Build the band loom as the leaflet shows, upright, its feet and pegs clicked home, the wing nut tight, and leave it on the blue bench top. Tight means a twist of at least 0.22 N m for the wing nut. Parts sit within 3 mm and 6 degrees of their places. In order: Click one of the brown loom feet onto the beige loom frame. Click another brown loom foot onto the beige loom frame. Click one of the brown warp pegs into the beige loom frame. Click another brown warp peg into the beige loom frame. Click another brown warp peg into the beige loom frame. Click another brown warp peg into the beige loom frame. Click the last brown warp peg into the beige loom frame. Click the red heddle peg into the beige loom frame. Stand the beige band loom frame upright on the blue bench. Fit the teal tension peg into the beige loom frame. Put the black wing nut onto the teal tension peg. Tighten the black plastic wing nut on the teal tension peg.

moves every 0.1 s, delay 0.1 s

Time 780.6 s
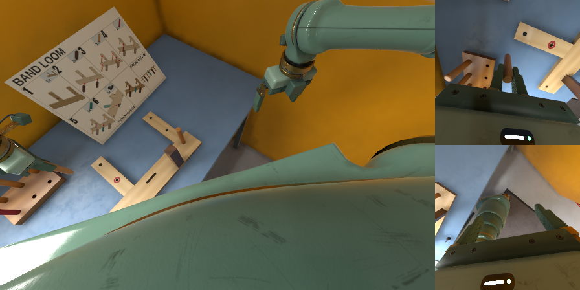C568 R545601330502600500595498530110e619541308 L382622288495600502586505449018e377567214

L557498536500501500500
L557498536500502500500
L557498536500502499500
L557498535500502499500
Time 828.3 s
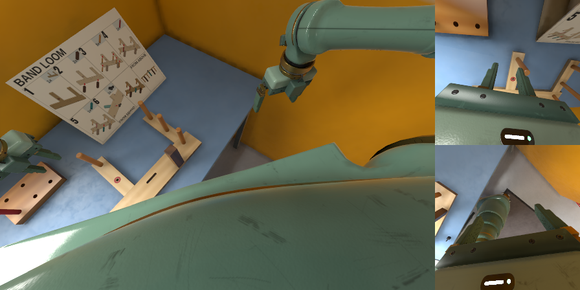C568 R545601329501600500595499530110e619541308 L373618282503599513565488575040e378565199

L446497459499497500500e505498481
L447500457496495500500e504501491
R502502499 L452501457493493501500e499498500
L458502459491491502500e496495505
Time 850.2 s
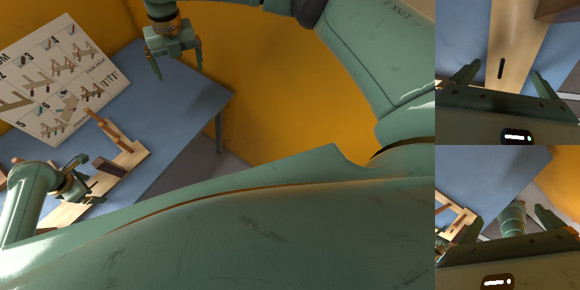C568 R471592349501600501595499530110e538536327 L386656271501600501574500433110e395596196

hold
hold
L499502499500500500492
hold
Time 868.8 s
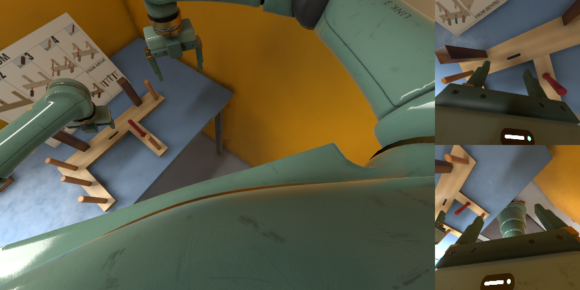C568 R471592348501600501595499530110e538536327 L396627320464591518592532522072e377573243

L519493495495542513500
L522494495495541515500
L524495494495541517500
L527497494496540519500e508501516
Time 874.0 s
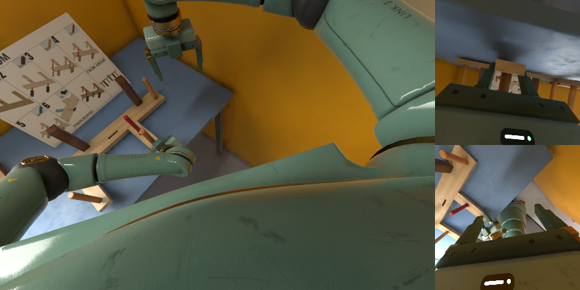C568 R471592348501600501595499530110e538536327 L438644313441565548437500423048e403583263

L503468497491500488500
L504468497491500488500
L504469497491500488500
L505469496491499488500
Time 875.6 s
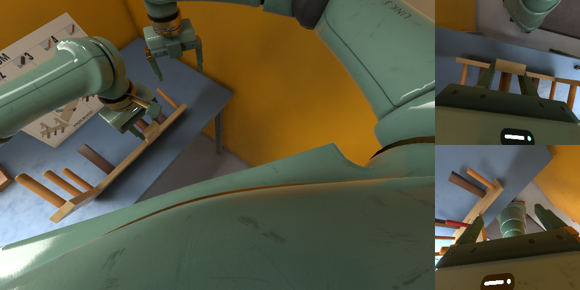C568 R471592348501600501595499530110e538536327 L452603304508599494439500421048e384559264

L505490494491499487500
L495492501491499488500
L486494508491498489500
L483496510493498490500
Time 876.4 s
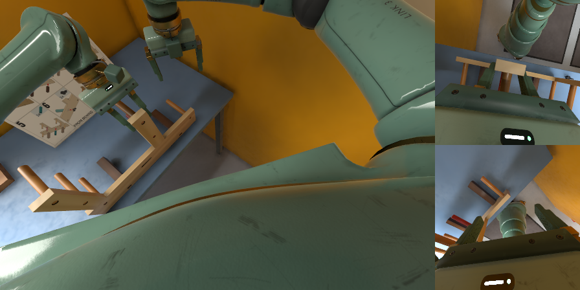C568 R471592348501600501595499530110e538536327 L445599310536589471438500421048e382560261

L490499505498499496500
L494499502499499498500
hold
hold
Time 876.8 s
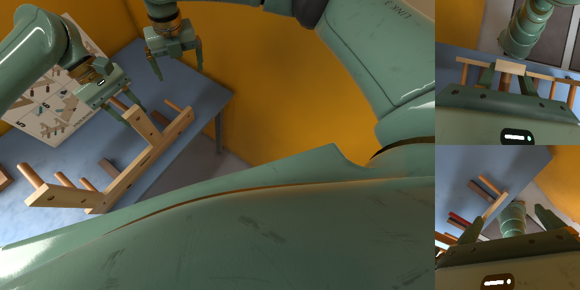C568 R471592348501600501595499530110e538536327 L443599312540587470439500421048e382560261

hold
L499501498500500500524
hold
hold
hold
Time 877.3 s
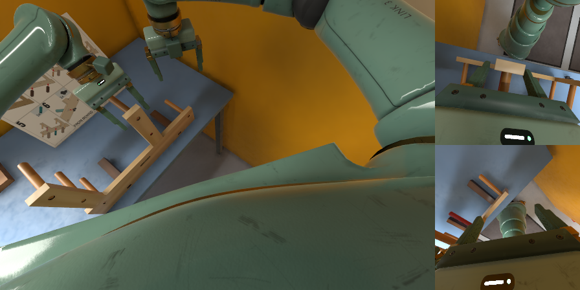C568 R471592348501600501595499530110e538536327 L443598312540587470439500421072e382560261

hold
hold
R500489499 L495493500
R501477500 L491484504
R503461500 L487473508
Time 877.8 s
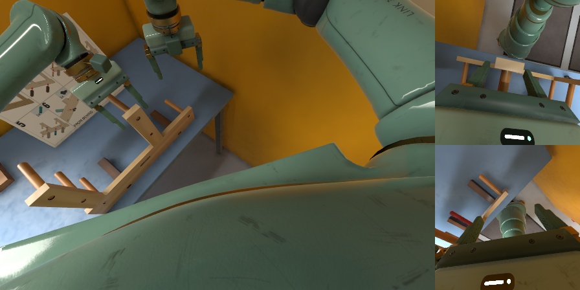C568 R472587349501600501595499530110e539533327 L441595313540587470439500420072e381557262

R505451501 L485468509501500502500
R504451501499500501500 L487470507506500509500
R503460500 L491477504512500515500
R502472499 L494480502515500518500
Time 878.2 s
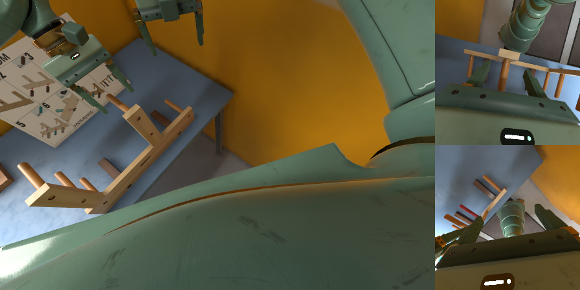C568 R474570349500600500595500530110e540524326 L436584316532591475439499420072e380549264

R501483499 L494482502514500518500e512480517
R500492499 L495485502511500516500
R499498499 L496489501509500512500
L497493500507500508500
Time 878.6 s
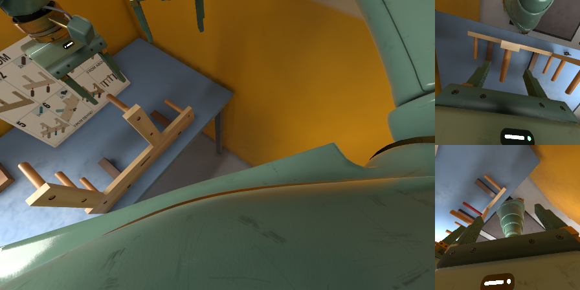C568 R475564350500600500595500530110e540518326 L434577318508599493440499420072e379541265

L497496499504500505500
L498498498
hold
hold
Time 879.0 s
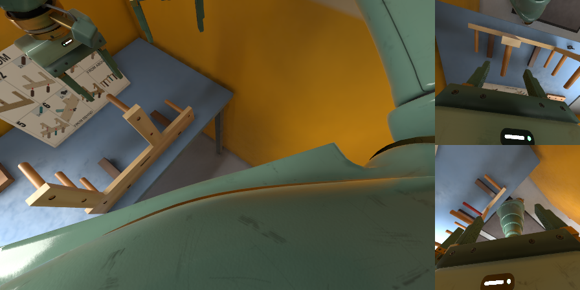C568 R474564350500600500595500530110e540518326 L434575318502600498440500420072e379538265

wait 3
R497500498
R496499497
R496499497
hold
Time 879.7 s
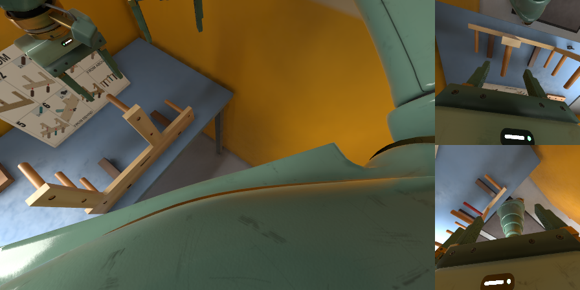C568 R474564349500600500595500530110e540518325 L434575318502600498440500420072e379538265

hold
hold
B497503502
B490509508
B481517515
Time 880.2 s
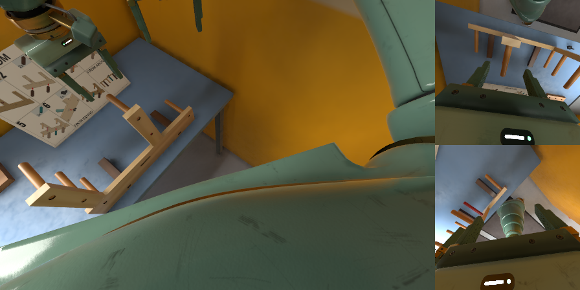C568 R473564349500600500595500530110e538518324 L434575318502600498440499420072e378538263

R496499494 B474523520
B468533519
B469548504
B473554493
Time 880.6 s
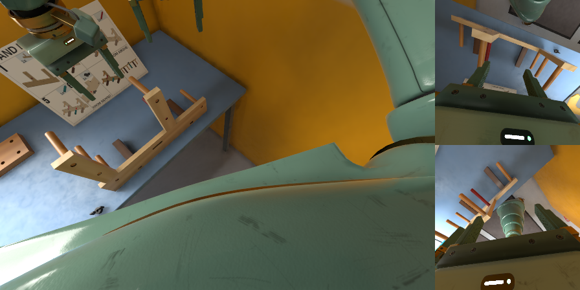C568 R475563351500600500595500530110e543520330 L435575320502600499440500420072e383539270

B477539502
B483518510
B490505507
B491502508
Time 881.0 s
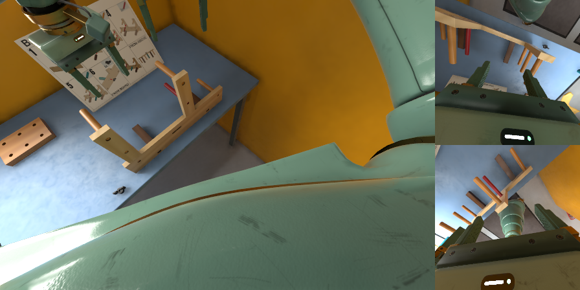C567 R477564354501600500595499530110e548521331 L438576323503600498440500420072e389539274

B486509513
B479518519
B475525522
B473528523
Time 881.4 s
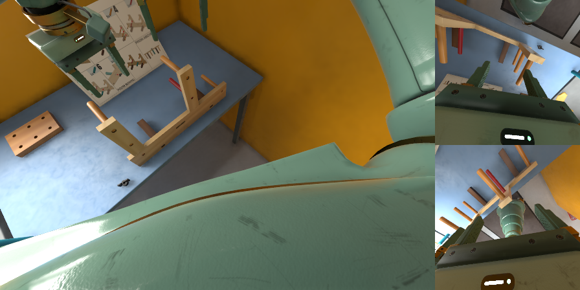C568 R477565354500600499595500530110e545521330 L437576322502600498440499420072e386539272

B473528522
B476526520
B482521516
B489513510
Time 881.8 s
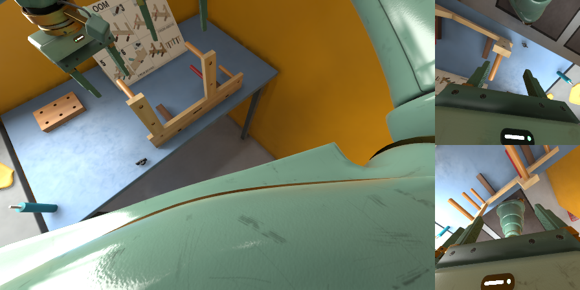C567 R477564354500600500595500530110e545521331 L437576323502600498440500420072e386539273

B494507505
B494508506
B489515511
B483524517
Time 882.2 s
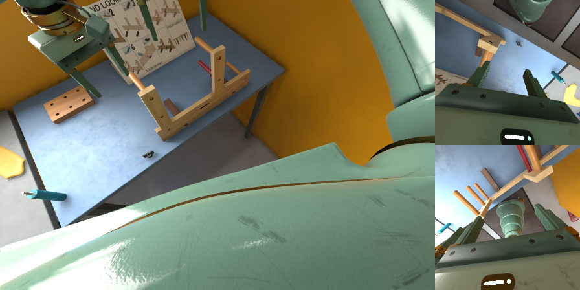C568 R477565354500600500595500530110e542521329 L437576322502600498440499420072e384539270

B479530521
B477533523
B477532523
B479528520
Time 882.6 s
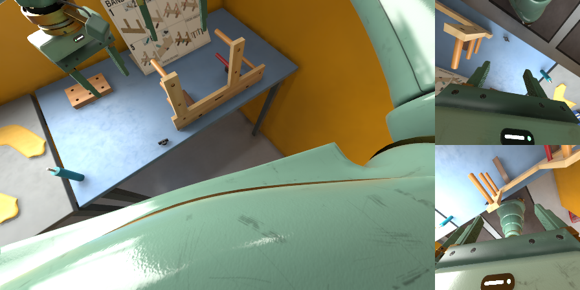C567 R477564354500600500595500530110e545521331 L437576323502600498440500420072e387539274

L501501500 B484522516
B490514510
B495507505
B495509505
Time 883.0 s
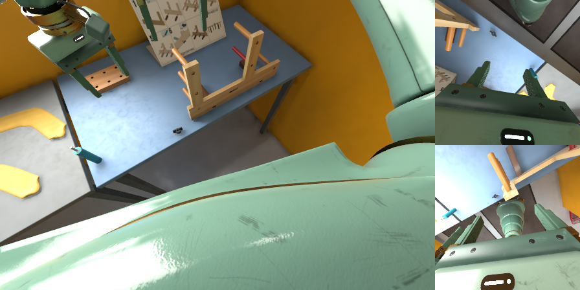C567 R477564354500600500595500530110e545521332 L437576323502600498440500420072e387539274

B491517510
B486525516
B483531520
B481535522
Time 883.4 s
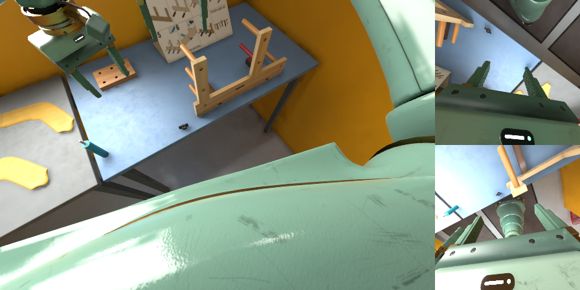C568 R477564354500600500595500530110e544521330 L437576322502600498440499420072e386539273

B480534522
B482531520
B486525516
B491516510
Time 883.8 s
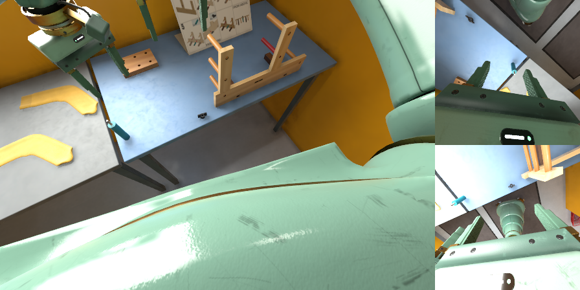C567 R477564354500600500595500530110e544521331 L437576323502600498440500420072e385539272

hold
hold
hold
hold
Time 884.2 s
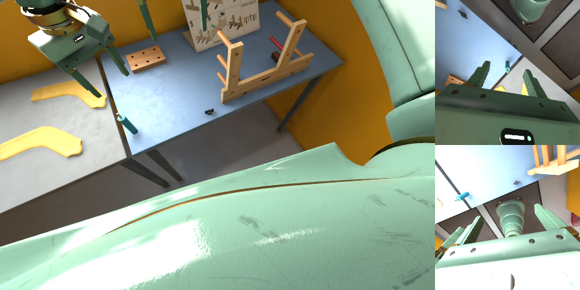C567 R477564354500600500595500530110e545521331 L437576322502600498440500420072e386539273

hold
hold
hold
hold
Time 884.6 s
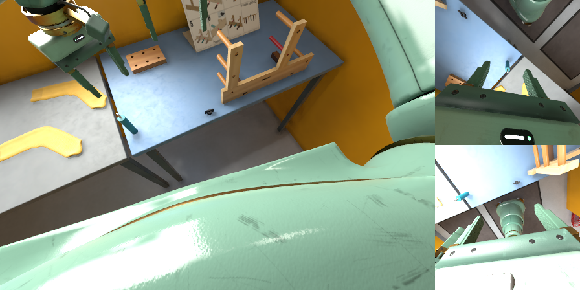C567 R477564354500600500595500530110e545521331 L437576323502600498440500420072e386539273

hold
hold
L498508500502500503480
L497516501505500507500
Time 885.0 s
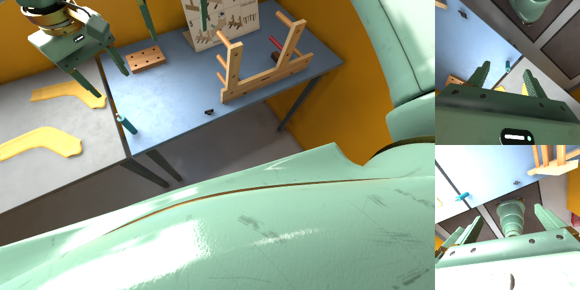C567 R477564354500600500595500530110e545521331 L437576323502600498440500420072e386539273

L494528501508499513500
L491538502511499518500
L488547502515498522500
L487554503518498525500e509530501
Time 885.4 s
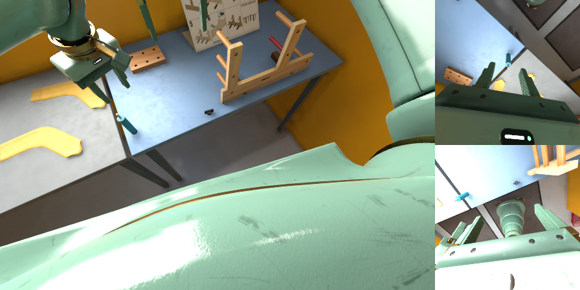C567 R477564354500600500595500530110e545521331 L434586323485598509441498419052e387544273

L487557503519499527500e514535503
L487557503519499528500e519536504
L487555502520499528500e523537503
L488553502520499528500
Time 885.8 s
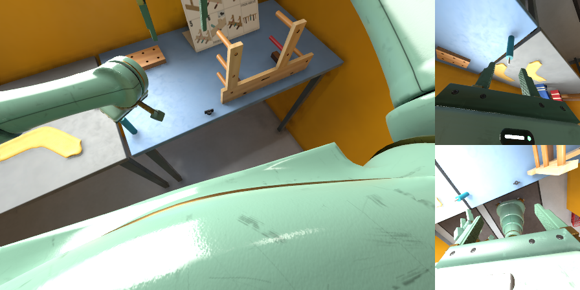C567 R477564354500600500595500530110e545521331 L428612325446577534444497417052e395563274

L490549501518499525500
L491544501516500522500
L493537501514500519500
L494530501511500516500
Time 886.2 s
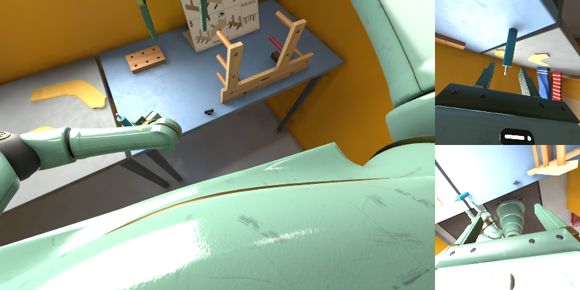C567 R477564354500600500595500530110e545521331 L424631326424543548446499416052e407578274

L492522502508500511500
L490517504505501507500
L489511505503501503500
L492506505
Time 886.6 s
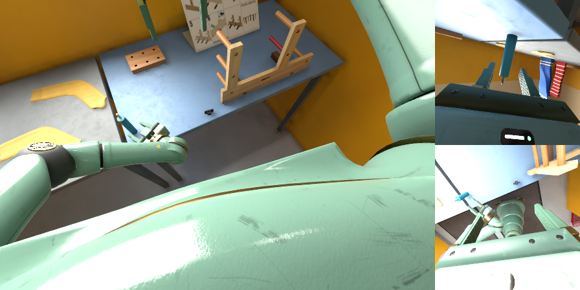C567 R477564354500600500595500530110e545521331 L420640327419526552446500416052e413582274

L495503503
L498502502
hold
hold
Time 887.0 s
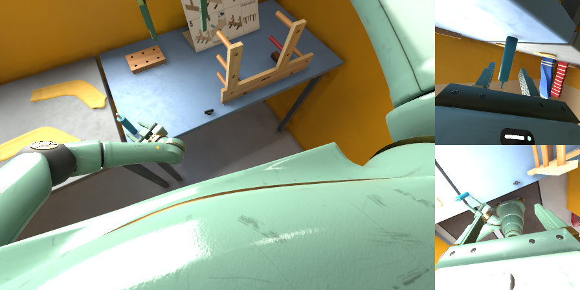C567 R477564354500600500595500530110e545521331 L418641329419526553446501416052e413581274

hold
hold
hold
L500501501
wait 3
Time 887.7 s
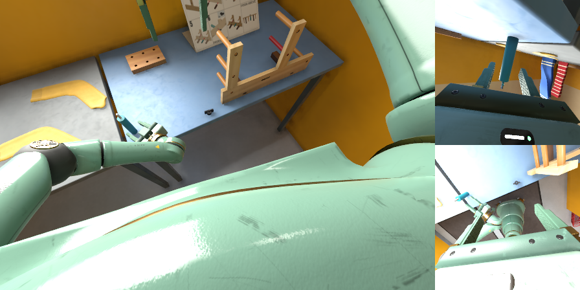C567 R477564354500600500595500530110e545521331 L418641329419526553446500416052e413581274

L495503504
L489504508499499500500
L485504510
L483505510
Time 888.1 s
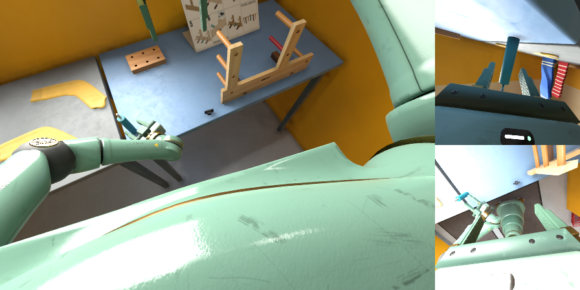C567 R477564354500600500595500530110e545521331 L414642332418526552446500416052e413580275

L482505511e497490506
L483505511
L488505508
L492504505500500500500
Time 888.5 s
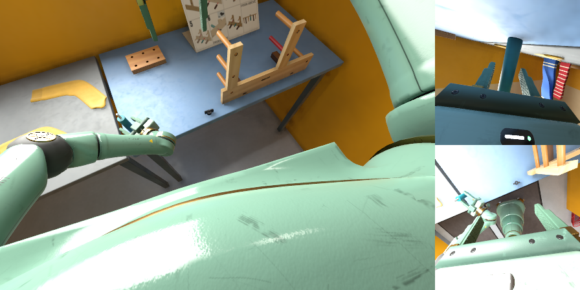C567 R477564354500600500595500530110e545521331 L408643336418526552447500416052e413577277

L496503502
hold
hold
L501501500500500500493
hold
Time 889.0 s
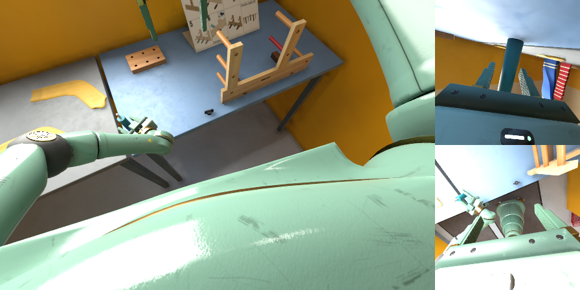C567 R477564354500600500595500530110e545521331 L406644337418526552446500416052e413577277

L500501500
hold
L500501500500500500460
L500501500500500500460
